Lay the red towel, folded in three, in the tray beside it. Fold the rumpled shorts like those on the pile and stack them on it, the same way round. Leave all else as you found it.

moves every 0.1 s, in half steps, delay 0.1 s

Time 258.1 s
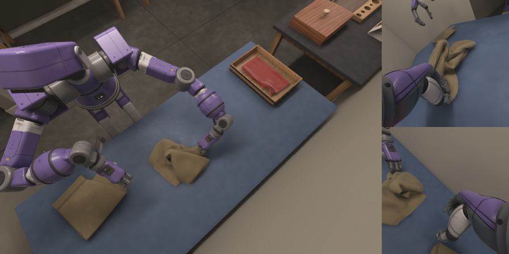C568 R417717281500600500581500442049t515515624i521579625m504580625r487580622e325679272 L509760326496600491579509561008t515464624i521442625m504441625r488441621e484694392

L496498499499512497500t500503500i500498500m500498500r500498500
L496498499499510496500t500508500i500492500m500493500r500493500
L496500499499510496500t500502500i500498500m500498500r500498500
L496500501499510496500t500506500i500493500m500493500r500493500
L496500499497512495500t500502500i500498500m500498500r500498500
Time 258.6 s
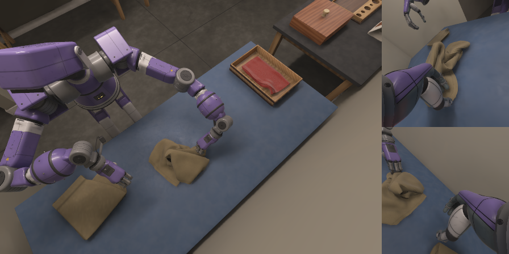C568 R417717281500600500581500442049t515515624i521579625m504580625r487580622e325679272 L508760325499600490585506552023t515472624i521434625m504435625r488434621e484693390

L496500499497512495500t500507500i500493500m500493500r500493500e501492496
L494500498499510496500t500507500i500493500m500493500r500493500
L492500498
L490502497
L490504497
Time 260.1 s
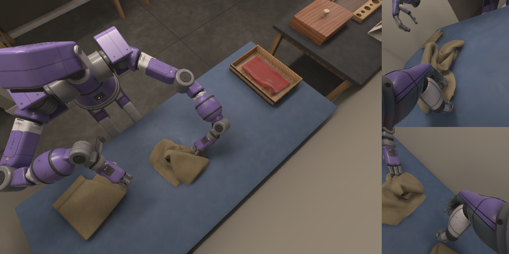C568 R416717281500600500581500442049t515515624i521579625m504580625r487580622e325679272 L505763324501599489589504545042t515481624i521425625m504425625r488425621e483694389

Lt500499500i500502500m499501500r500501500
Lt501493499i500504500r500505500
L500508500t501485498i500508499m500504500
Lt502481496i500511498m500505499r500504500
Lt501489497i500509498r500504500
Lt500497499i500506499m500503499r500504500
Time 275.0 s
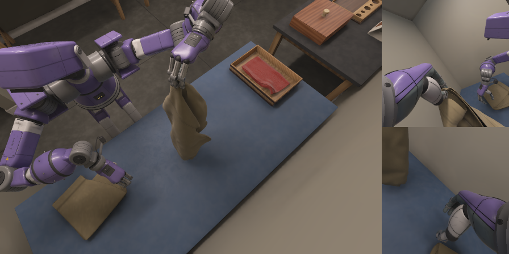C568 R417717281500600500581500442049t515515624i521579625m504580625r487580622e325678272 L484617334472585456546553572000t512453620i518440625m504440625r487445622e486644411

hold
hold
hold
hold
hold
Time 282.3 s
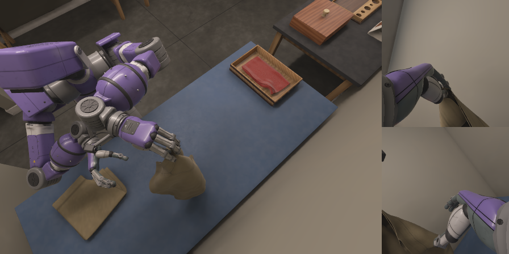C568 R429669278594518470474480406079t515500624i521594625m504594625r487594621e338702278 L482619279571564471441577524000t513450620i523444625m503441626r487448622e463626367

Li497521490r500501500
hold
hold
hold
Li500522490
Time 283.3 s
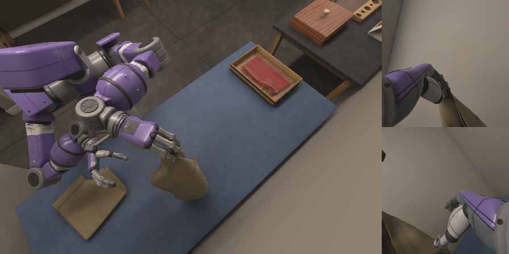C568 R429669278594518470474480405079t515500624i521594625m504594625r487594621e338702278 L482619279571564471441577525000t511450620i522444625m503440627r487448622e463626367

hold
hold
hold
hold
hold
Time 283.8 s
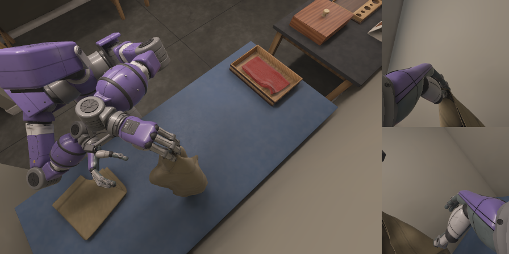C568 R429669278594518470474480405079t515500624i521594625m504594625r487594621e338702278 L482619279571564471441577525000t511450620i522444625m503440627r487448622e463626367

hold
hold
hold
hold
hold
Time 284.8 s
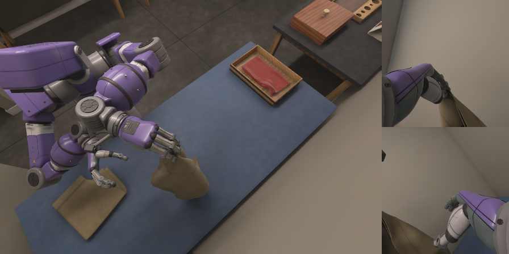C568 R429669278594518470474480405079t515500624i521594625m504594625r487594621e338702278 L482619279571564471441577525000t511450620i522444625m503440627r487448622e463626367

hold
hold
hold
hold
hold
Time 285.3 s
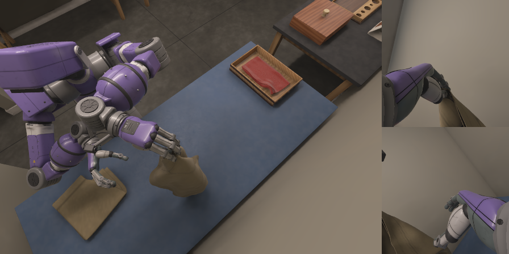C568 R429669278594518470474480405079t515500624i521594625m504594625r487594621e338702278 L482619279571564471441577525000t511450620i522444625m503440627r487448622e463626367

hold
hold
hold
hold
hold
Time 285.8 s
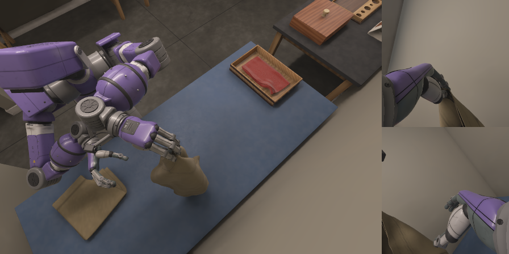C568 R429669278594518470474480405079t515500624i521594625m504594625r487594621e338702278 L482619279571564471441577525000t511450620i522444625m503440627r487448622e463626367

hold
hold
hold
hold
hold
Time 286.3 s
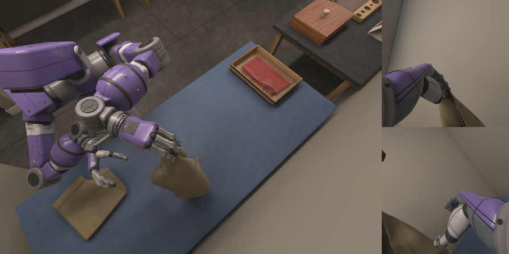C568 R429669278594518470474480405079t515500624i521594625m504594625r487594621e338702278 L482619279571564471441577525000t511450620i522444625m503440627r487448622e463626367

hold
hold
hold
hold
hold
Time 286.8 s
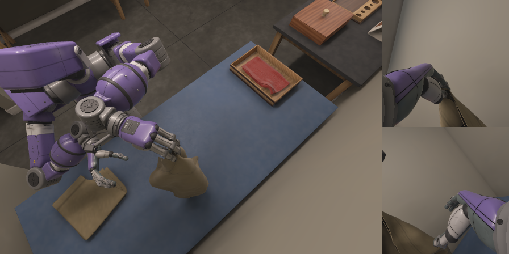C568 R429669278594518470474480405079t515500624i521594625m504594625r487594621e338702278 L482619279571564471441577525000t511450620i522444625m503440627r487448622e463626367

hold
hold
hold
hold
hold
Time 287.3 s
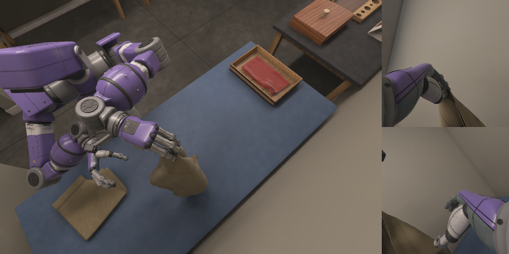C568 R429669278594518470474480405079t515500624i521594625m504594625r487594621e338702278 L482619279571564471441577525000t511450620i522444625m503440627r487448622e463626367

hold
hold
hold
hold
hold
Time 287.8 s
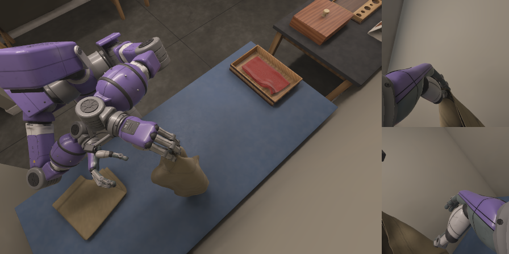C568 R429669278594518470474480405079t515500624i521594625m504594625r487594621e338702278 L482619279571564471441577525000t511450620i522444625m503440627r487448622e463626367

hold
hold
hold
hold
hold
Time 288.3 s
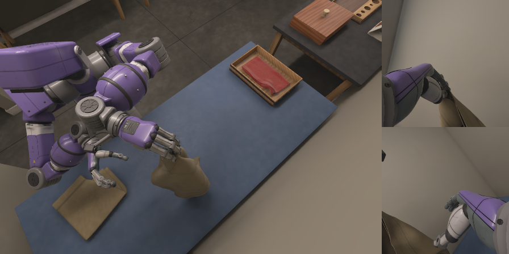C568 R429669278594518470474480405079t515500624i521594625m504594625r487594621e338702278 L482619279571564471441577525000t511450620i522444625m503440627r487448622e463626367

hold
hold
hold
hold
hold
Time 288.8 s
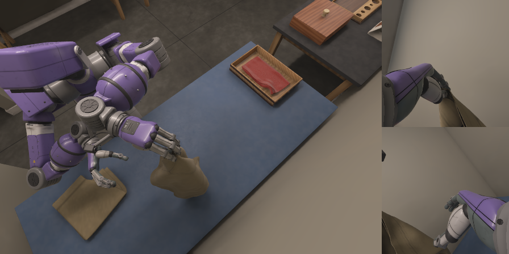C568 R429669278594518470474480405079t515500624i521594625m504594625r487594621e338702278 L482619279571564471441577525000t511450620i522444625m503440627r487448622e463626367

hold
hold
hold
hold
hold
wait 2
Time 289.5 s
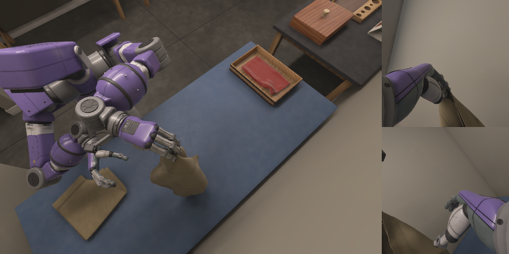C568 R429669278594518470474480405079t515500624i521594625m504594625r487594621e338702278 L482619279571564471441577525000t511450620i522444625m503440627r487448622e463626367

hold
hold
hold
hold
hold
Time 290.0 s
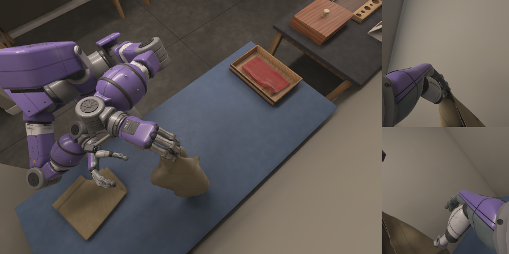C568 R429669278594518470474480405079t515500624i521594625m504594625r487594621e338702278 L482619279571564471441577525000t511450620i522444625m503440627r487448622e463626367

hold
hold
hold
hold
hold
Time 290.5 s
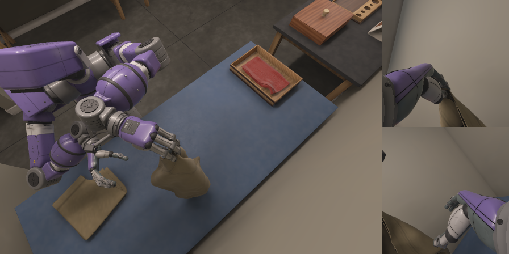C568 R429669278594518470474480405079t515500624i521594625m504594625r487594621e338702278 L482619279571564471441577525000t511450620i522444625m503440627r487448622e463626367

hold
hold
hold
hold
hold
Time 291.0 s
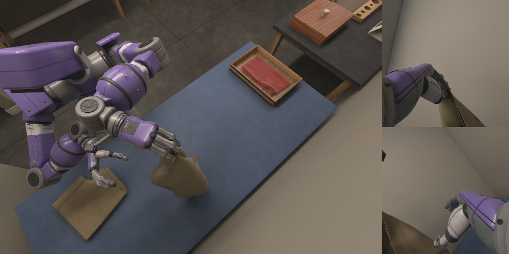C568 R429669278594518470474480405079t515500624i521594625m504594625r487594621e338702278 L482619279571564471441577525000t511450620i522444625m503440627r487448622e463626367

hold
L499494502
L499490502501500503500
L497484503
L495480503
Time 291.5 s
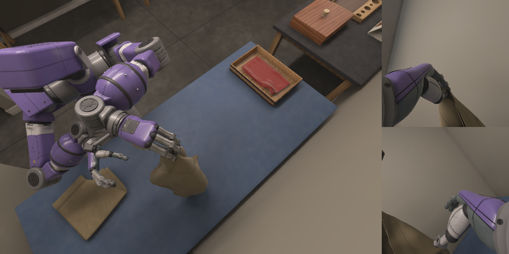C568 R429669278594518470474480405079t515500624i521594625m504594625r487594621e338702278 L482618279570565471440576525000t511450620i522444625m503440627r487448622e462625367

L495474503
L495470503499500502500e487484502
L494468505e486482504
L494470505e487486502
L494474505502500501500
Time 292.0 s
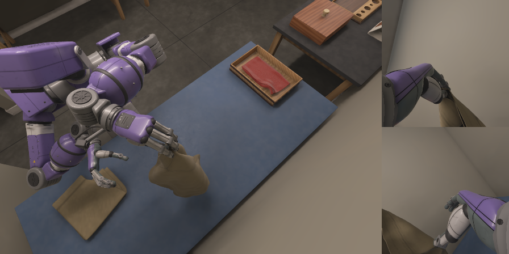C568 R429669278594518470474480405079t515500624i521594625m504594625r487594621e338702278 L481611280570566471439575525000t511450620i522444625m503440627r487448622e459622367

L496476505
L497480503499500502500
L497488501
L498494499
hold
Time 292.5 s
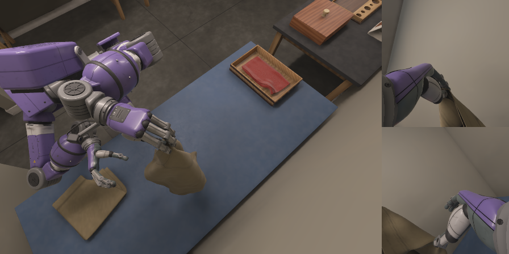C568 R429669278594518470474480405079t515500624i521594625m504594625r487594621e338702278 L480607280569567472438574525000t511450620i522444625m503440627r487448622e457620367

hold
hold
hold
hold
hold
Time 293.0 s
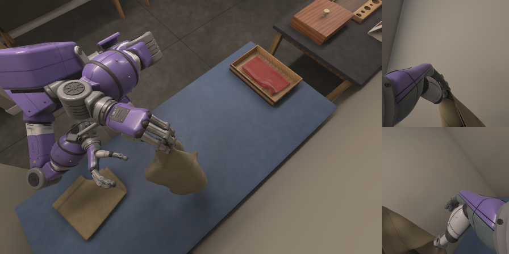C568 R429669278594518470474480405079t515500624i521594625m504594625r487594621e338702278 L480606280569567472438574525000t511450620i522444625m503440627r487448622e457620367

hold
L499498502
hold
hold
hold
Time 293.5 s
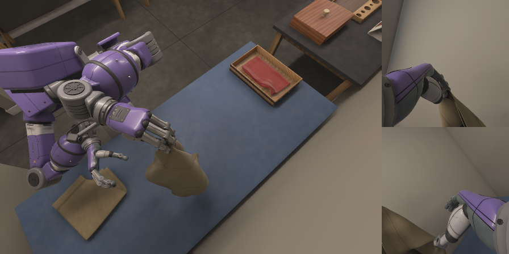C568 R429669278594518470474480405079t515500624i521594625m504594625r487594621e338702278 L480606280569567472438574525000t511450620i522444625m503440627r487448622e457620367

hold
hold
hold
hold
hold
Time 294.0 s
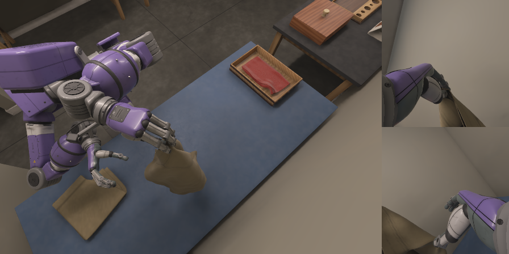C568 R429669278594518470474480405079t515500624i521594625m504594625r487594621e338702278 L480606280569567472438574525000t511450620i522444625m503440627r487448622e457620367

hold
hold
hold
hold
hold
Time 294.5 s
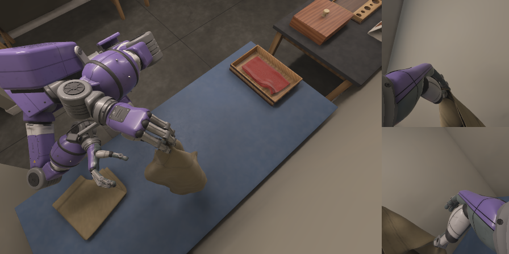C568 R429669278594518470474480405079t515500624i521594625m504594625r487594621e338702278 L480606280569567472438574525000t511450620i522444625m503440627r487448622e457620367

hold
hold
hold
hold
hold
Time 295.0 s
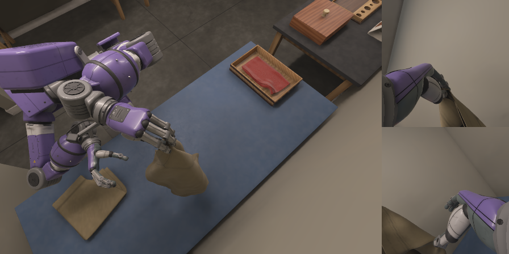C568 R429669278594518470474480405079t515500624i521594625m504594625r487594621e338702278 L480606280569567472438574525000t511450620i522444625m503440627r487448622e457620367

hold
hold
hold
hold
hold
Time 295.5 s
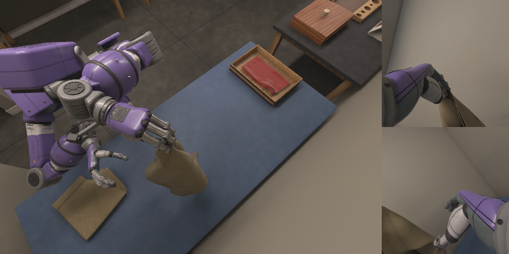C568 R429669278594518470474480405079t515500624i521594625m504594625r487594621e338702278 L480606280569567472438574525000t511450620i522444625m503440627r487448622e457620367

hold
hold
hold
hold
hold
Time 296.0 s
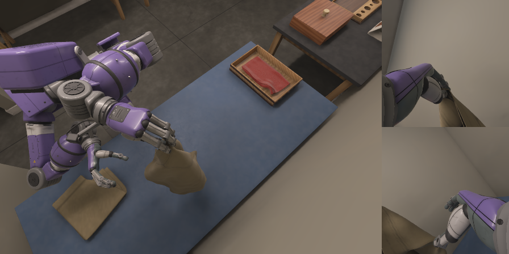C568 R429669278594518470474480405079t515500624i521594625m504594625r487594621e338702278 L480606280569567472438574525000t511450620i522444625m503440627r487448622e457620367

hold
hold
hold
hold
hold
hold
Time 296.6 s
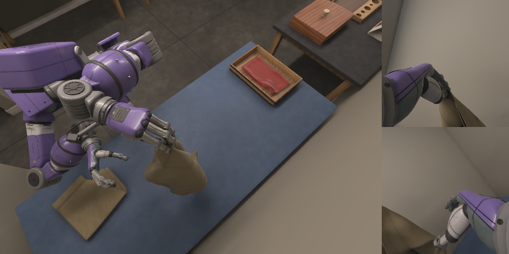C568 R429669278594518470474480405079t515500624i521594625m504594625r487594621e338702278 L480606280569567472438574525000t511450620i522444625m503440627r487448622e457620367

hold
hold
hold
hold
hold
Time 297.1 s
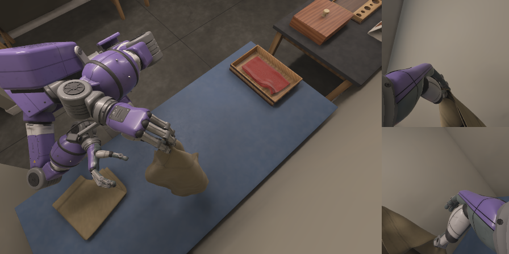C568 R429669278594518470474480405079t515500624i521594625m504594625r487594621e338702278 L480606280569567472438574525000t511450620i522444625m503440627r487448622e457620367

hold
B500504500
B500510501
B500517501
B500523502
B500527502
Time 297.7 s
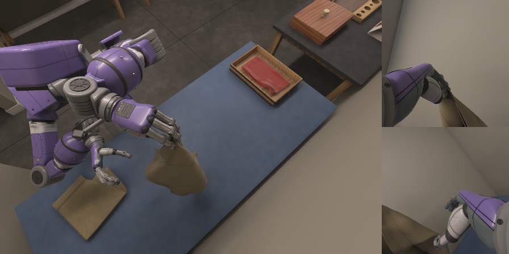C568 R435669282594518471474480405079t515500624i521594625m504594625r487594621e344702282 L486606285569567472438575525000t511450620i522444625m503440627r487448622e462620371

B500530503
B500533503
B499535503
B499534502
B500532502
